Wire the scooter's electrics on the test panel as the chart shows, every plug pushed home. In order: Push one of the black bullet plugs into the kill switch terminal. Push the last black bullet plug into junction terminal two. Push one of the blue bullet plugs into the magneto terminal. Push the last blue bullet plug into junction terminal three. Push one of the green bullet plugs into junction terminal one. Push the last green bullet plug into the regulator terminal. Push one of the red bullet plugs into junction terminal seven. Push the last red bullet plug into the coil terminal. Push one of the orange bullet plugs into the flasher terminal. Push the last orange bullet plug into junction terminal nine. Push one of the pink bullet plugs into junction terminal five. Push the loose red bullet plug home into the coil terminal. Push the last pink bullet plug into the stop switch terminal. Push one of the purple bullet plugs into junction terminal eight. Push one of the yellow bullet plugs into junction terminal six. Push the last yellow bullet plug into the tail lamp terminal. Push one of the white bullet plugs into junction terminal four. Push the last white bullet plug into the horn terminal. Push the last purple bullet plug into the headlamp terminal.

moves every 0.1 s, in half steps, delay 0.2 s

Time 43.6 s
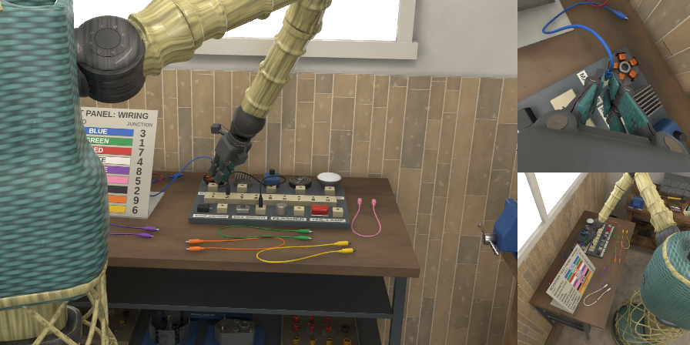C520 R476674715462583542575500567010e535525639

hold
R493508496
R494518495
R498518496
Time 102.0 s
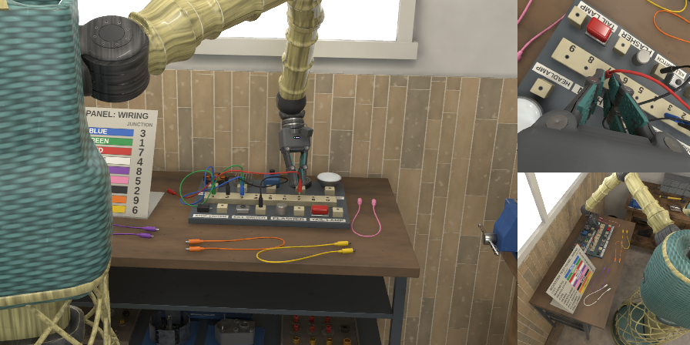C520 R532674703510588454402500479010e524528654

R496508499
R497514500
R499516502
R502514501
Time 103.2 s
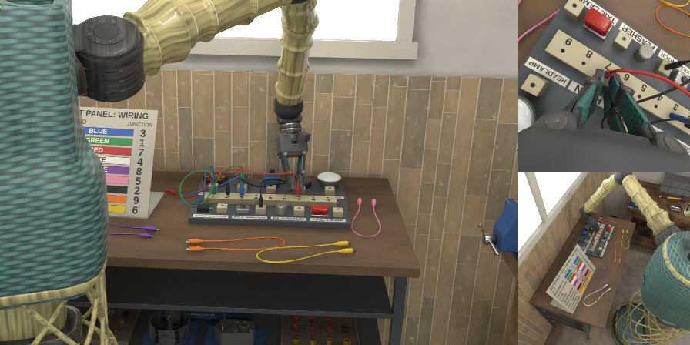C520 R531678704510587452402500479011e522533658

R504518495
hold
hold
R504514495
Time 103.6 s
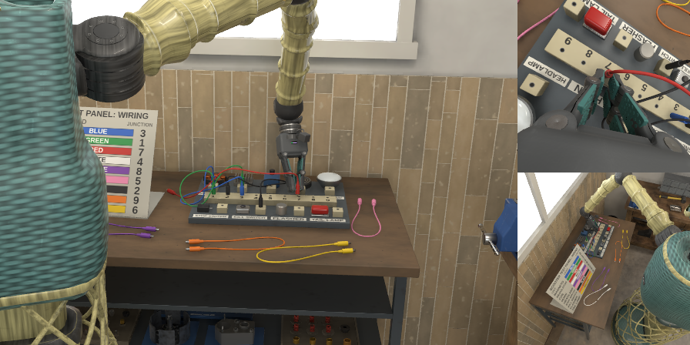C520 R531678704510587453402500479010e523534658

R504508495
R503508497
R500508500
R500512500503500500500
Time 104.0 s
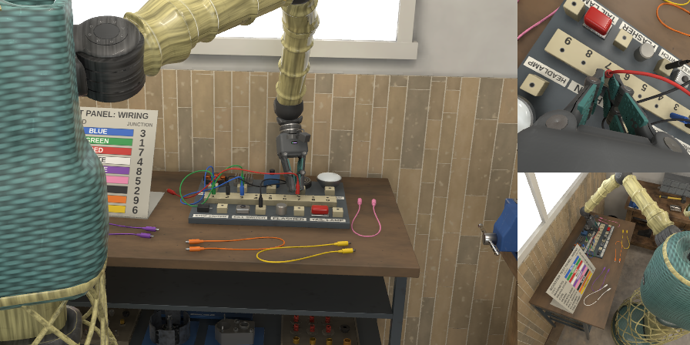C520 R531678704510588453402500479010e523533657

R501516498
hold
hold
hold
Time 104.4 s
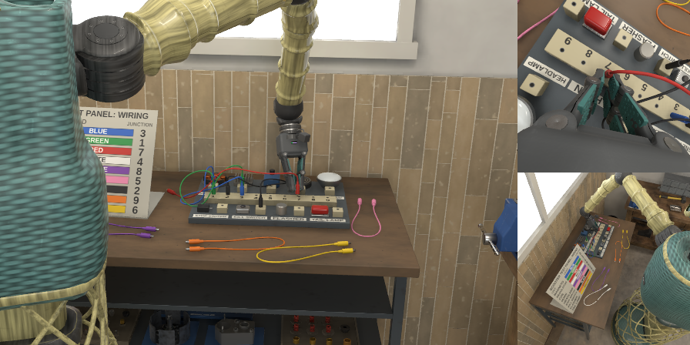C520 R531678704510588453402500479010e523534658

R503502497
R503490497504502501500
R505488497503514500500
R505490497500528500500
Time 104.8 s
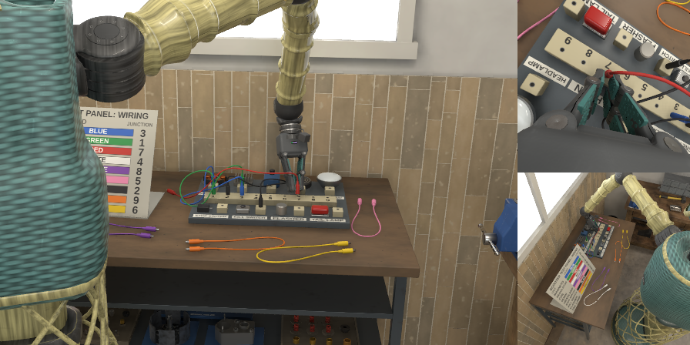C520 R531678704510588454402500480010e523533657

R505496497500534500500
R507498498500532500500e511512493
R504498498500520500500
hold
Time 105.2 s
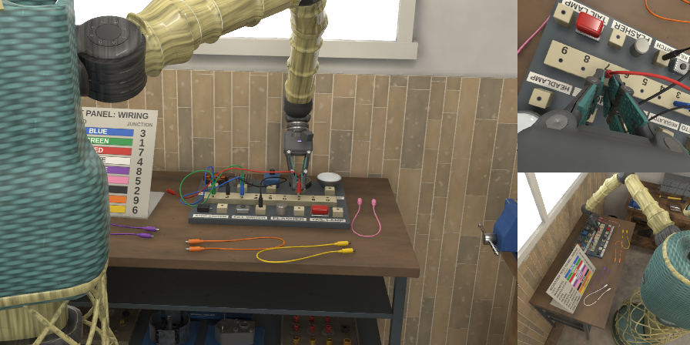C520 R533677704500589453400500500010e526533654

hold
hold
hold
R501498498514500499500
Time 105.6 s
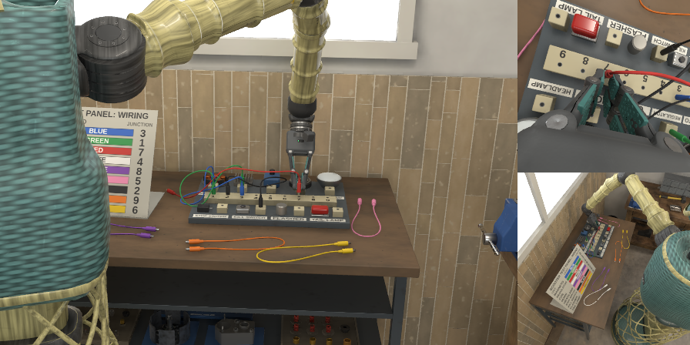C520 R533677704497589454400500505010e527534653

R503500497527500499500
R502506494521500500500
R498512496
R497510503
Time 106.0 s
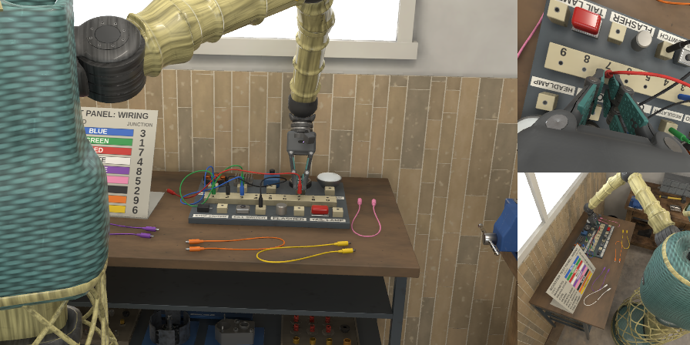C520 R534677703498593464400500505010e530531648

hold
hold
hold
hold
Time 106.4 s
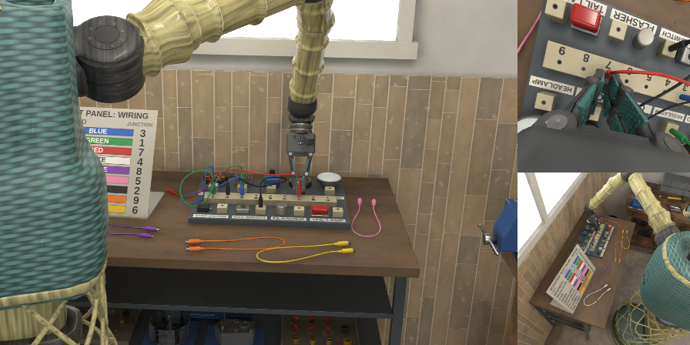C520 R533678704499593465400501505011e531531648

R500508497
R500512497
R500514497
R500516497
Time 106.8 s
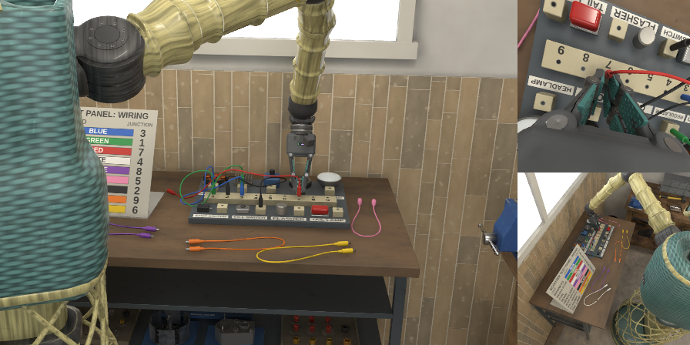C520 R533679704498594465400500505010e531532647

R501518496
R501516496
hold
hold
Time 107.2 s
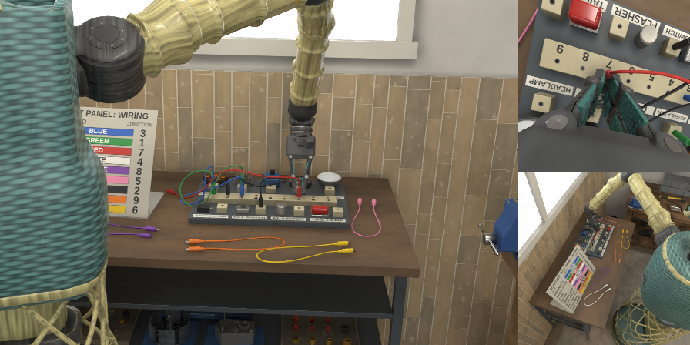C520 R533680704498594465400500505010e531533648

R501506496
R501502496503500500515
hold
R500500497
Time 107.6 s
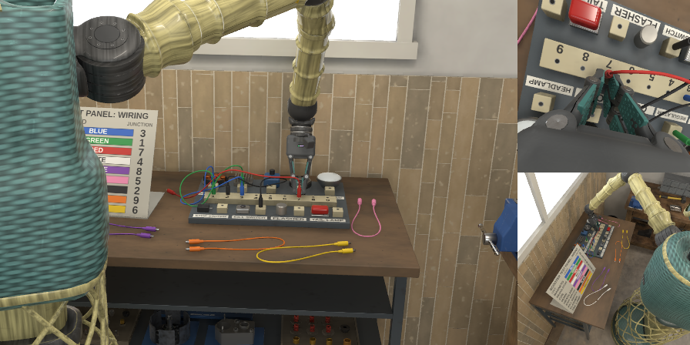C520 R533680704498594465400500505010e531533648

hold
hold
hold
hold
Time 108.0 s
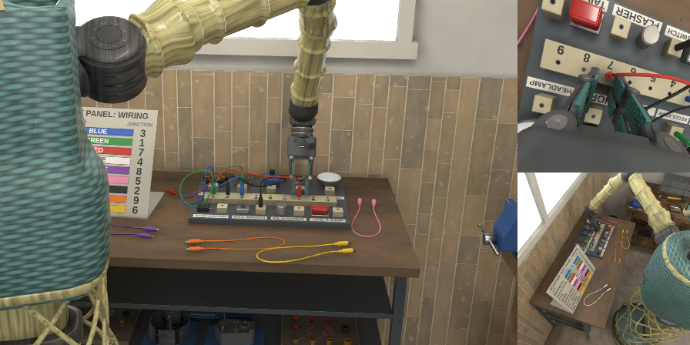C520 R534680703498594466400500505026e531532647

hold
R496496499
hold
hold
hold
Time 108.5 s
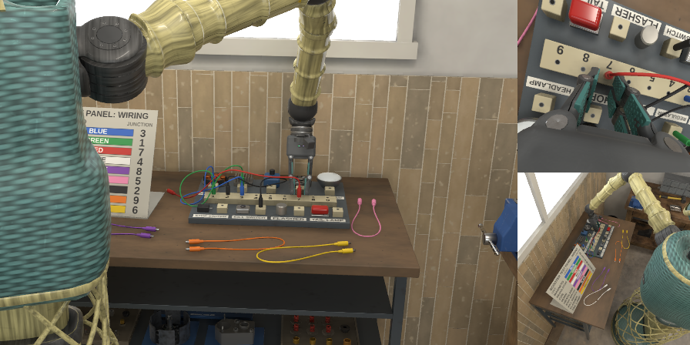C520 R533680703498594466400500505026e531532647

R497478503500500500506
R499452507
R497422513e500452479
R490404515503498500500e494436476
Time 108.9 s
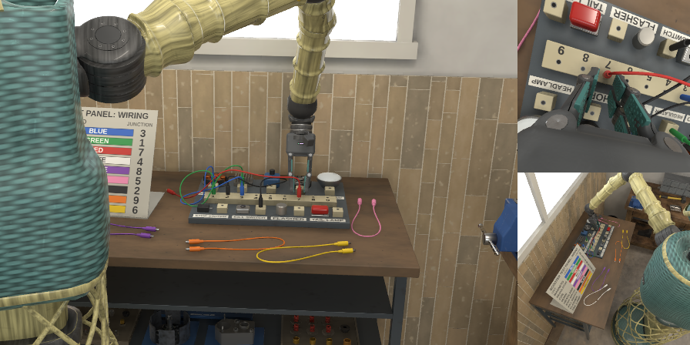C520 R533677704498594466400500505031e531531647

R480396517513490500500e478410476
R468400513521482500500e477402465
R450406513527476499500e489412451
R431414510528474500500e495426446
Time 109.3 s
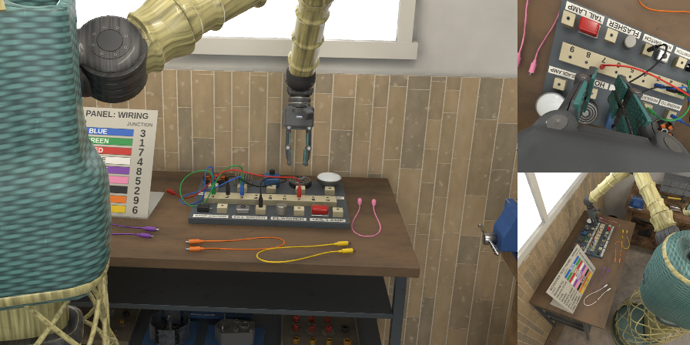C520 R531657708500596473400500500032e530516641

R413434508529474503500e496440452
R401456506530474504500
R394478505529474506500
R397492502528474507500
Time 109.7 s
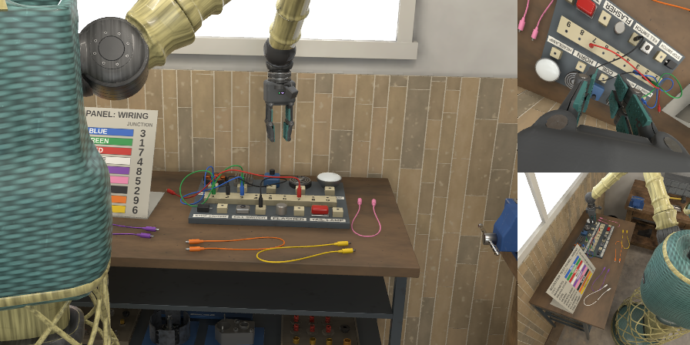C520 R515641710502600495402501481032e527498631

R421500501524478509500
R449502502516486508500e499496494
R476504501508494506500e498498499
Re501502498
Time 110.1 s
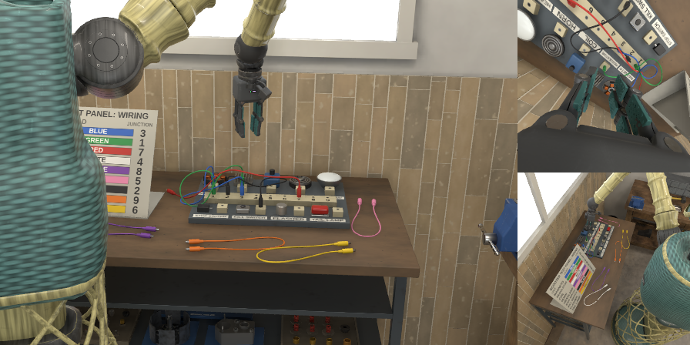C520 R495638711497599514407502464032e524492627

hold
hold
R473498501505492504500
R445500503509486511500
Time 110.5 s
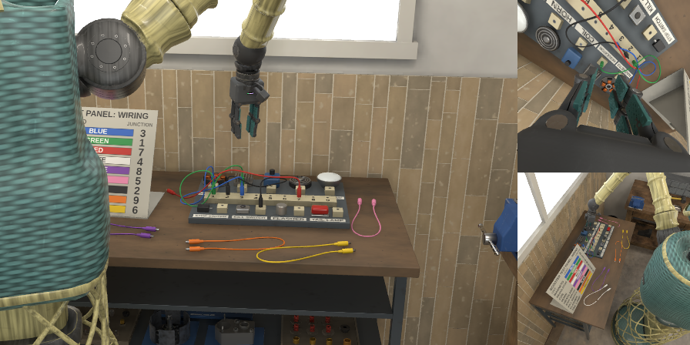C520 R493639711495599516407501463032e524491627

R417502506516480518500
R397504508522476524500
R384506507526474525500
R390510507526478522500e498522527
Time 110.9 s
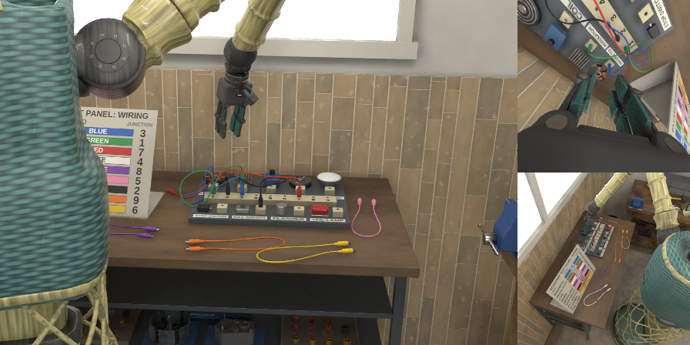C520 R480639712483596523412496452032e527495626

R422516505518486515500e482508537
R455520504512492510500e476500535
R472520503509496508500e468492536
R477520499508496506500e443476549
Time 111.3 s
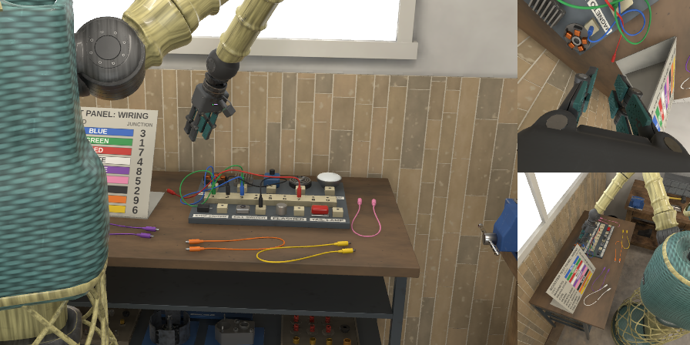C520 R460642714467588534421494440032e526499632

R476520498508496506500e404456568
R473520501508496506500e400462570
R470524501509496505500e423488561
R469548500516494508500e449528567
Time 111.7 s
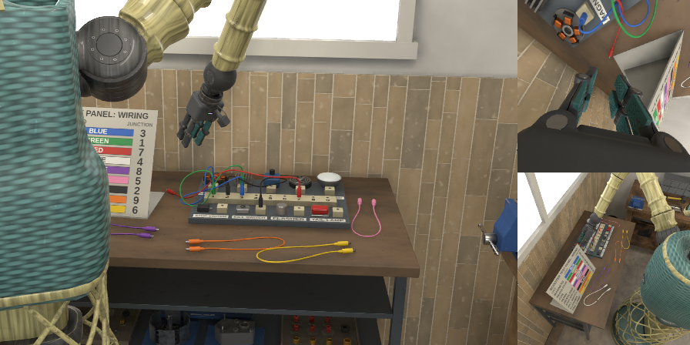C520 R455647714461584538423493437032e513493643

R472580500522494511500e485576571
R480600502524496512500e509608567
R487608500522496511500e510616563
R491590498516498506500e503600549
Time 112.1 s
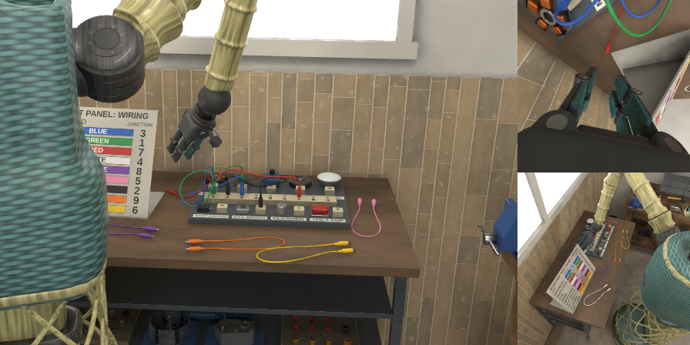C520 R448659715455576547426497433032e502499658

R495564496e501570533
R497534497e499538517
R500514497e499514507
Re499502502
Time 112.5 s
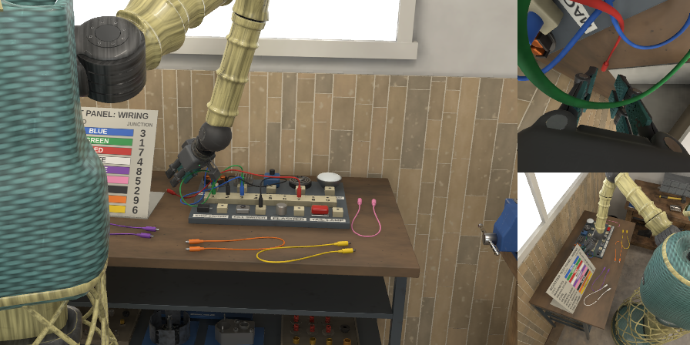C520 R447677715451570553427500432032e502519669

hold
hold
hold
hold
R501500498
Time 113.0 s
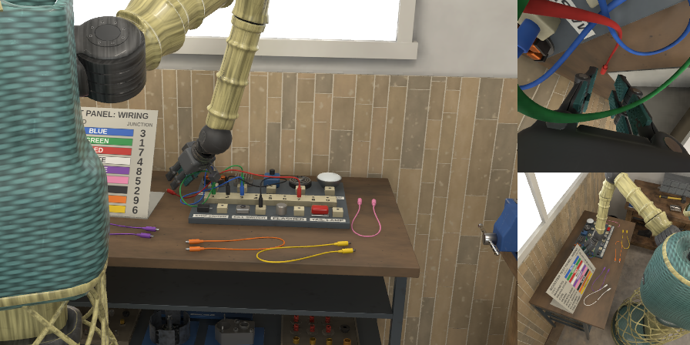C520 R447678715451570553427500432032e502521670

hold
R500500500
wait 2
R487508513502502501500
R475516526503504503500
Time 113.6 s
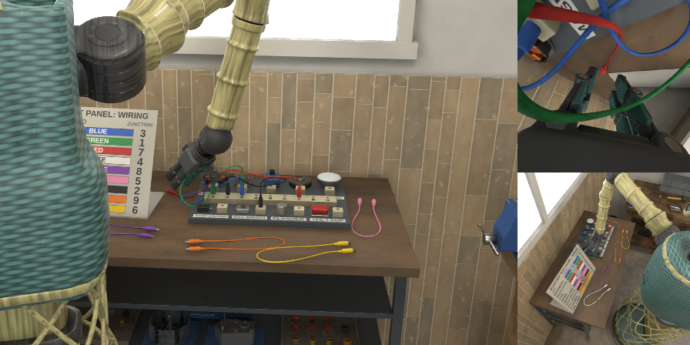C520 R447678715451570553427500432032e502521670

R470520532502504504500
R473520529502504504490
R482520519
R488522508
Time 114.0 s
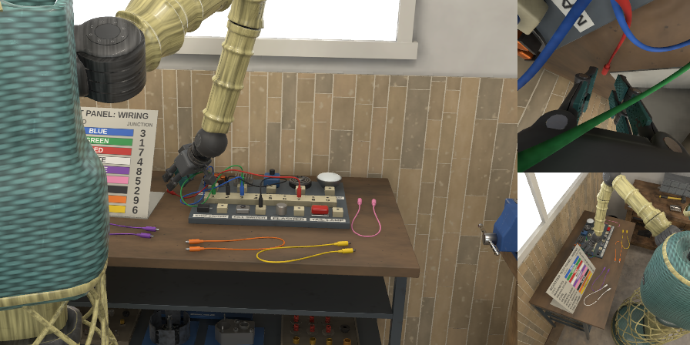C520 R443681719451568554426500433032e499526673

R495518503503500500500
R499512502
hold
hold
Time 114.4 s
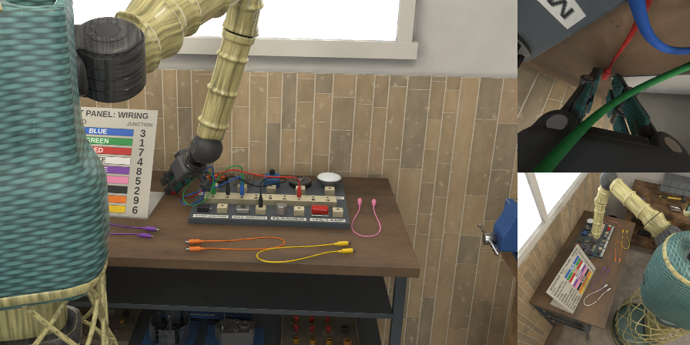C520 R440686722451567556425500434022e496531677

hold
R497500500500500500490
R497500500500500500478
hold
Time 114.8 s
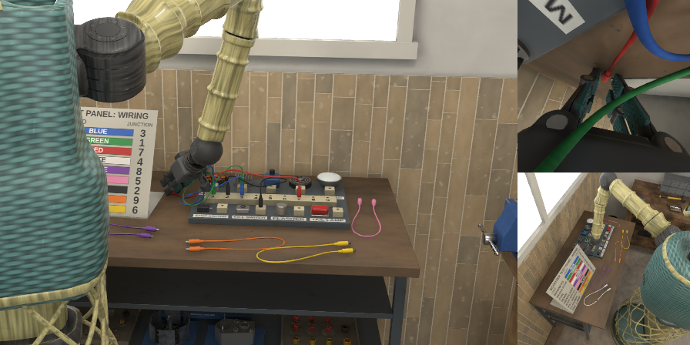C520 R441686722451567556425500434022e496531677

hold
hold
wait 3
R500474500
R501444498498498499500
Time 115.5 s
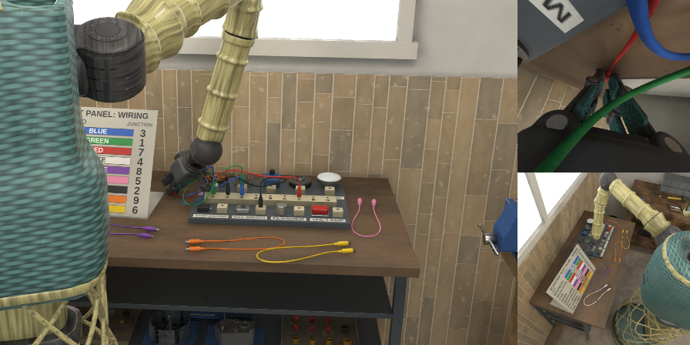C520 R440686723451567556425500434010e496531677

R504416498497492495500
R510402498495484491500
R511420499493476486500
R513448500493472484500
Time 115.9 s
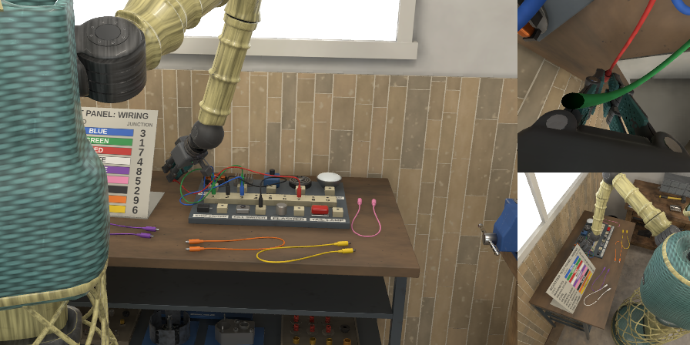C520 R441673722450569553427501431010e498521673

R516462503494472482500e522462464
R520464504494470479500e472446487
R523464501495468478500e424430507
R524462499495466475500e400428513
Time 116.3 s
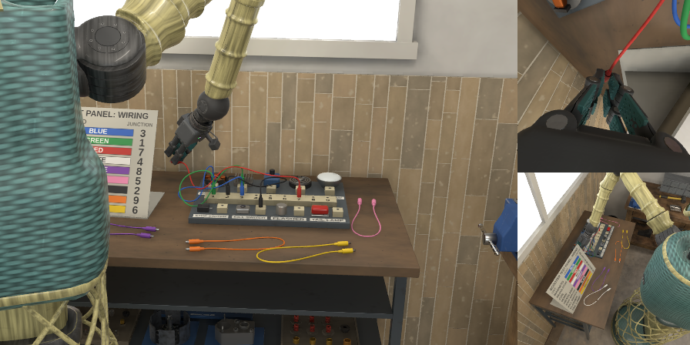C520 R445661722450577540443505418010e503508663

R529462496496462471500e395432514
R542464496497458466500e394438511
R555472497498456465500e394450511
R562482494501454464500
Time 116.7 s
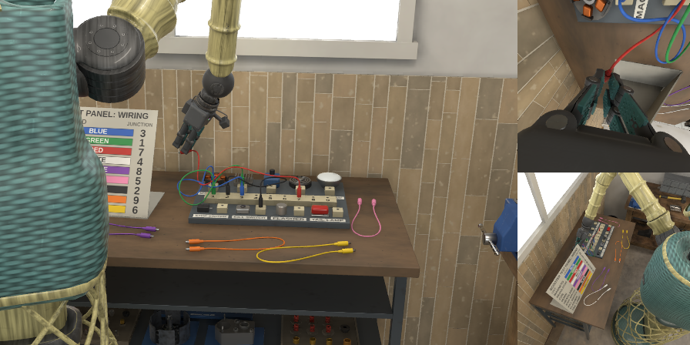C520 R451653722457587525469512406010e486493664

R560490493504454464500
R559492492505456463500
R561496489508456462500
R564498489512456463500
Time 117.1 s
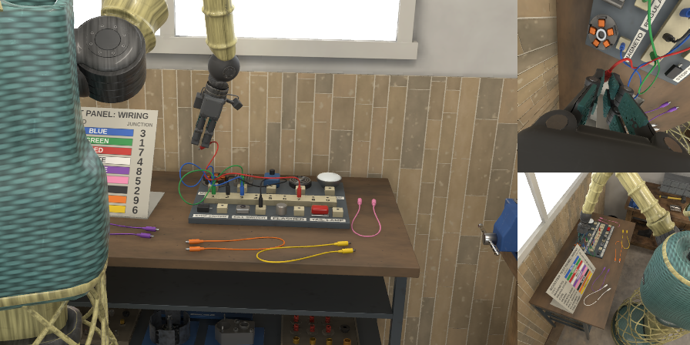C520 R465649721474595515505517402010e468484665

R567500488514456465500
R568500487514456465500
R567500488517458467500
R566502487520458467500
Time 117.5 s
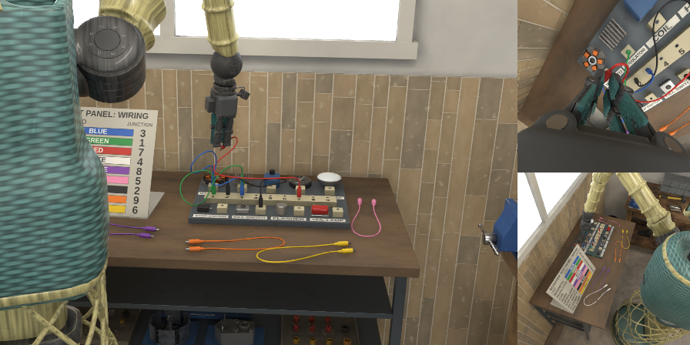C520 R479649718495598519541519411010e464482664

R570506485521456468500
R573512485522454471500
R571520487523454472500
R567528486523456472500
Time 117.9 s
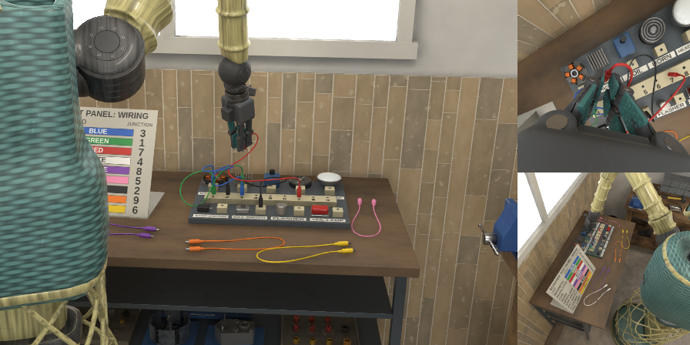C520 R494650715509594533572517432010e480482658

R561540486523456475500
R554552488524454478500
R542566491525452479500
R530574492524454481500
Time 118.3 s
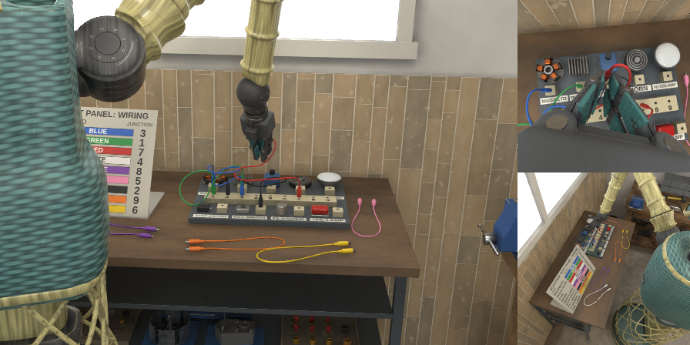C520 R508657712512585552592510463010e508492647

R515568494517466486500
R504552495511480491500
R497528497e526540491
R493508496501498498500e515518492
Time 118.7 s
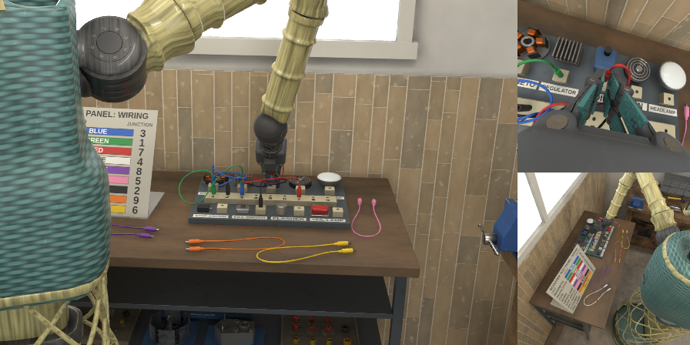C520 R514672711504575566600501492010e531514637

R493496496e507506495
Re504502495
hold
hold
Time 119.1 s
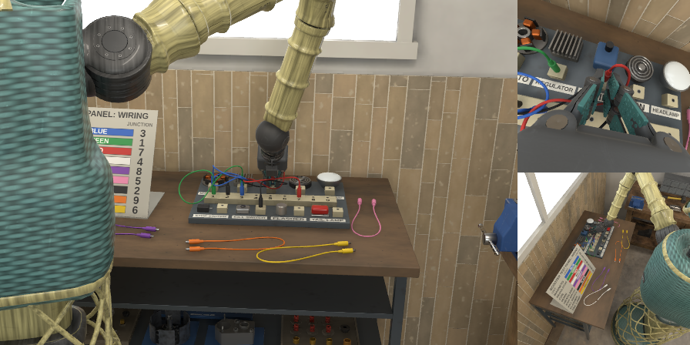C520 R514674711504574567600500494010e534518637

hold
hold
hold
hold
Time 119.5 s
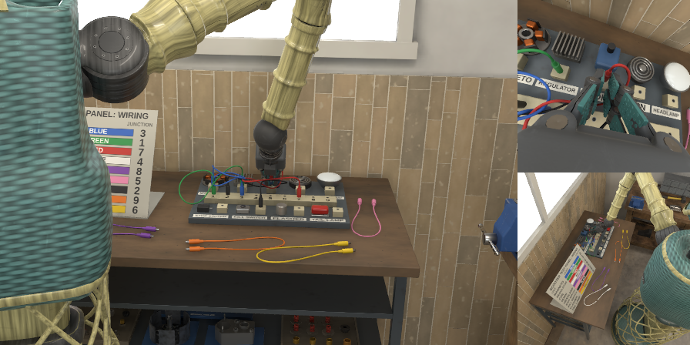C520 R513674711504574567600500494010e533517637

hold
hold
hold
hold
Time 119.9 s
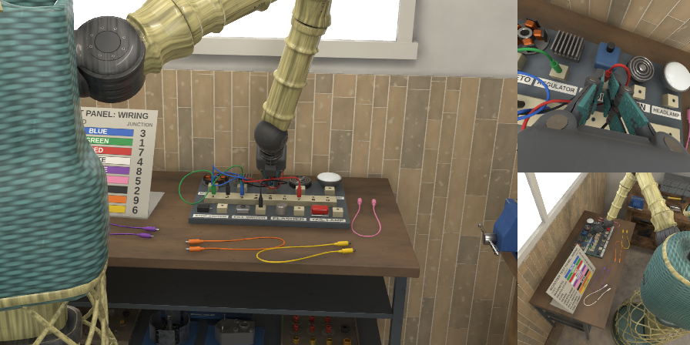C520 R514674711504575567600500494010e534519636

hold
hold
hold
hold
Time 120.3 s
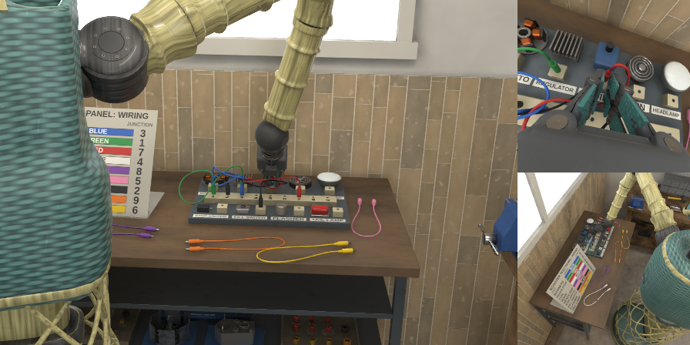C520 R514674711504575567600500494010e534518636

R498500499
R500502500
hold
hold
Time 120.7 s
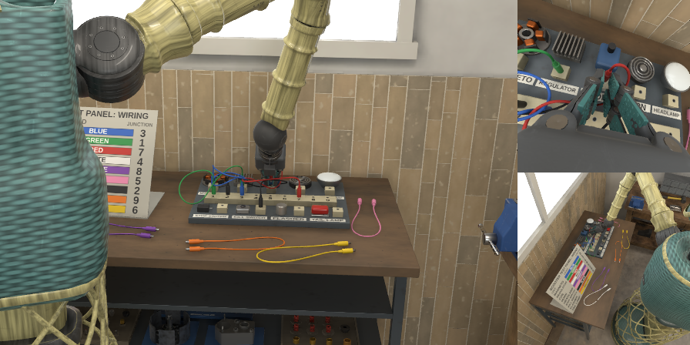C520 R513674711504574567600500494010e534519636

hold
hold
R496510499
R496522502
